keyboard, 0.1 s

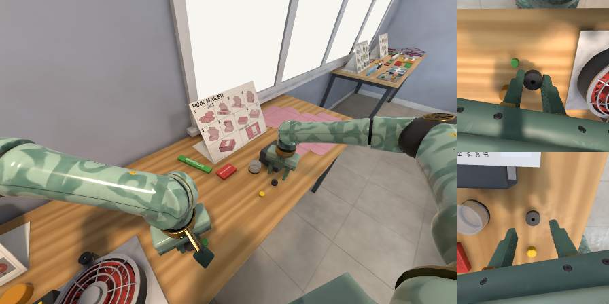R 200 516 432, 0 100 0, 84 0 -54, 50. L -97 442 145, 0 100 0, -88 0 -48, 26. Base. Camera 1384, 0 67 74, 100 0 0

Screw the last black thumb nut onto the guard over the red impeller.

R> f3 L> x10
